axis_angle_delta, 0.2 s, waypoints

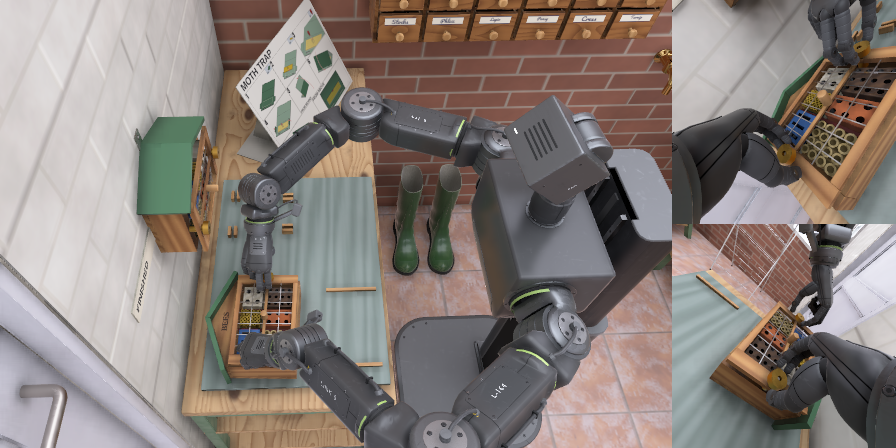R 580 -32 919, 1 4 -100, 9 99 4, 32, tips 13 17 104, 20 62 105, 5 62 105, -8 34 54, -18 33 50. L 583 152 918, 2 -1 -100, -93 37 -2, 32, tips 12 -17 105, 20 -61 105, 5 -62 105, -8 -33 55, -18 -33 49. Base. Camera 457 539 1953, -3 -56 -83, -100 4 1

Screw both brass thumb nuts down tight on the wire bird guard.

right position: 0.0 0.0 0.0; rotation: -0.04 0.07 -1.00 0.9; gripper: 2.9; thumb: 0.0 0.3 -0.1; index: 0.0 -0.2 0.0; middle: 0.0 -0.2 0.0; ring: 0.0 0.0 0.1; little: 0.0 0.0 0.0
left position: 0.2 0.1 0.1; rotation: 0.00 -0.02 1.00 24.1; gripper: 2.9; thumb: 0.0 -0.3 0.0; index: 0.0 0.1 0.0; middle: 0.0 0.1 0.0; ring: 0.0 0.0 0.0; little: 0.1 0.0 0.1
base: 0.0 0.0 0.0
